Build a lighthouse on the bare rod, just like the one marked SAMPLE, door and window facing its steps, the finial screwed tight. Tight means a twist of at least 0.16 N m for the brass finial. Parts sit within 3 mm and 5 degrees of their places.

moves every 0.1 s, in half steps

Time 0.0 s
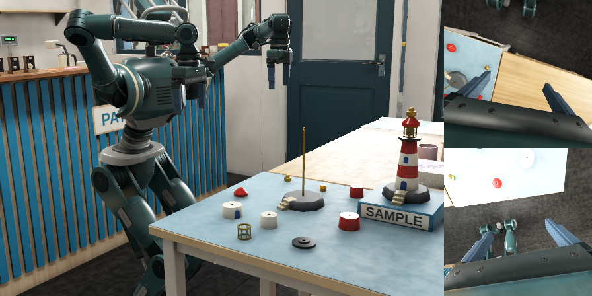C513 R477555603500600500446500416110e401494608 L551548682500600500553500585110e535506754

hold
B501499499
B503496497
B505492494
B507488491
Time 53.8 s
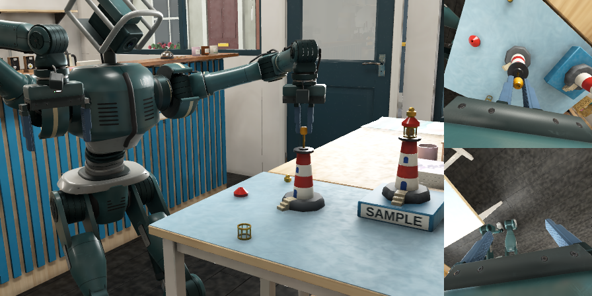C513 R412555504500600500419500442110e345494537 L555570580500600500596500472020e541529652

L500550500
L500538500
L500524500
L500514500
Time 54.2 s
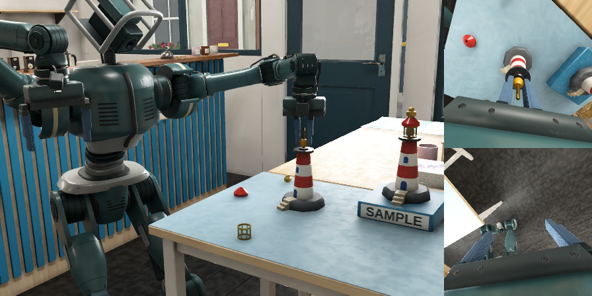C513 R412555504500600500419500442110e345494537 L555577580500600500596500472020e542533653

L500508500
hold
hold
L500500500500500500532
hold
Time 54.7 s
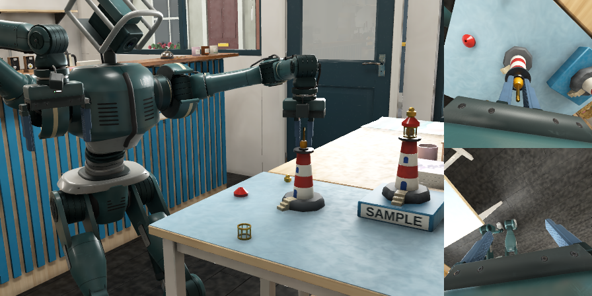C513 R412555504500600500419500442110e345494537 L555578580500600500596500472020e542533654

hold
hold
hold
hold
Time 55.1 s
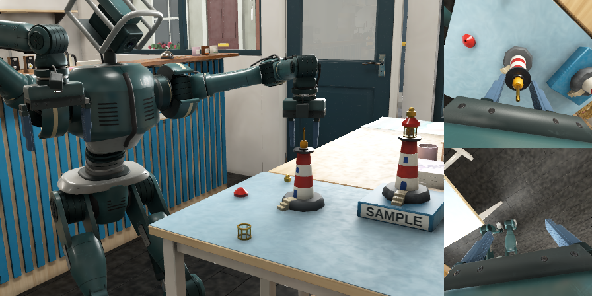C513 R412555504500600500419500442110e345494537 L555578580500600500596500472052e542533654

L499500498
L494498485
L490494467e496488471
L481490442e492482446
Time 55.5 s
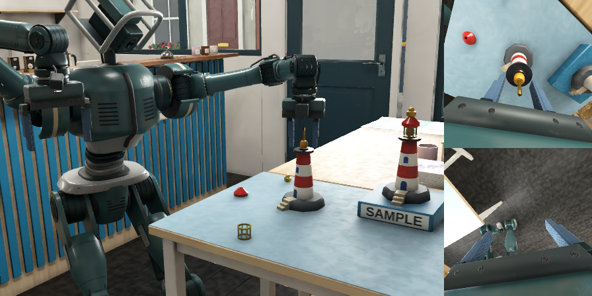C513 R412555504500600500419500442110e345494537 L554577577500600500596500472052e542532650

L469490424500496500500e487482428
L452508417500486500500
L439528417500474500500
L430542421500466500500
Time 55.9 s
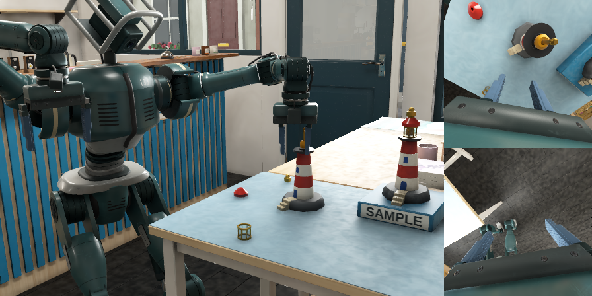C513 R412555504500600500419500442110e345494537 L544579559500600500598500482052e539530633

L423548425499462498500
L422550428499462498500e473514431
L421552426498462501500e466512425
L421552426498460501500
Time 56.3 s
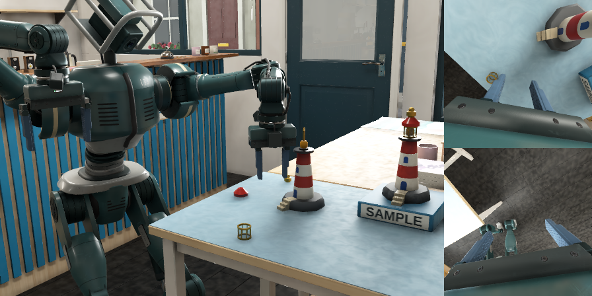C513 R412555504500600500419500442110e345494537 L528590542501600500599499511052e532533617

L423552430498462501500
L431554437498466501500
L444556448500472500500
L467550467500482500500
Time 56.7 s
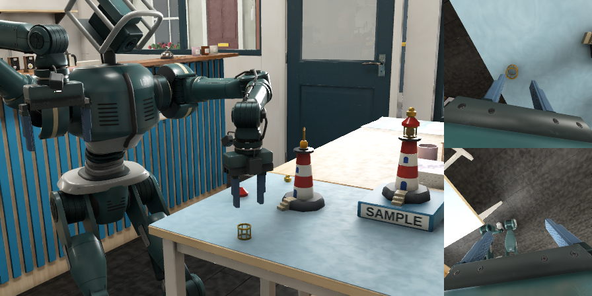C513 R412555504500600500419500442110e345494537 L513602528500600500593500536052e523540602

L486538487
L496520497
hold
hold
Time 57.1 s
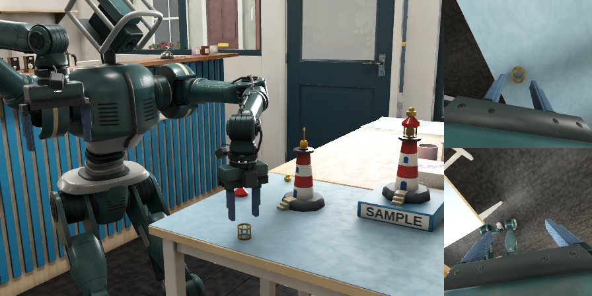C513 R412555504500600500419500442110e345494537 L511607527500600500592500539052e521543600

hold
hold
L502514499e497496499
L502528499e496504497
L500538500e499520498
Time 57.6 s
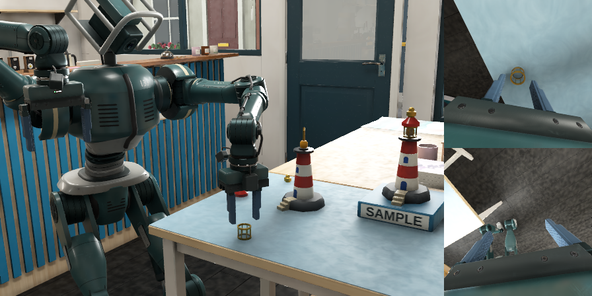C513 R412555504500600500419500442110e345495537 L511610526500600500592500539052e521543600

L500544500e498526496
L500540500
L500532500499498498500
L500516500
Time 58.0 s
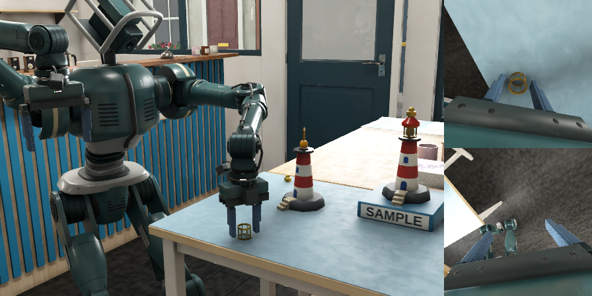C513 R412555504500600500419500442110e345494537 L511619526501600500592500540052e520548599

L500504500500500500500
hold
L500500500
L500500500500500500460
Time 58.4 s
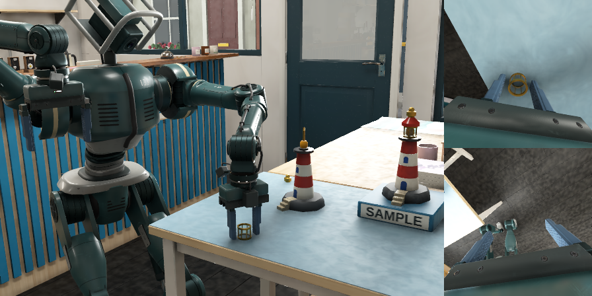C513 R412555504500600500419500442110e345494537 L511619526501600500592500540052e520548599

L500500500500500500460
L500500500500500500460
L500500500500500500460
L500500500500500500466
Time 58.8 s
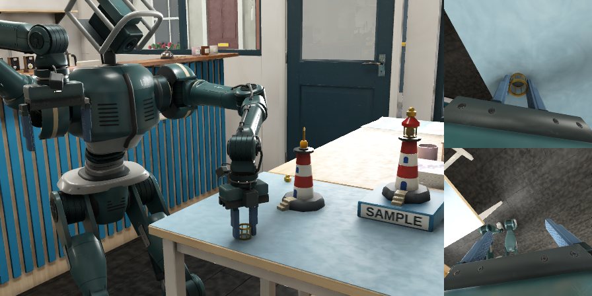C513 R412555504500600500419500442110e345494537 L511619526501600500592500540033e520548599

hold
L500498500
L500484500
L501466502
L506436508
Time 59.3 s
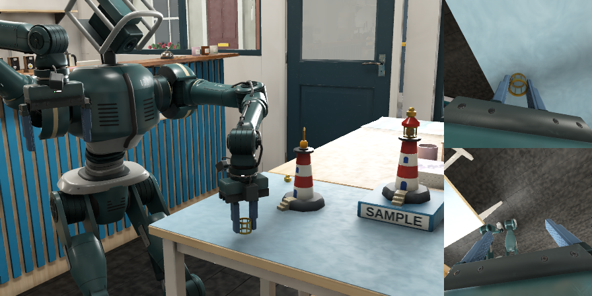C513 R412555504500600500419500442110e345494537 L511614527501600500592500540033e521547600

L514410518
L527396531e527442535
L539396545e533440551
L548402558e537448562
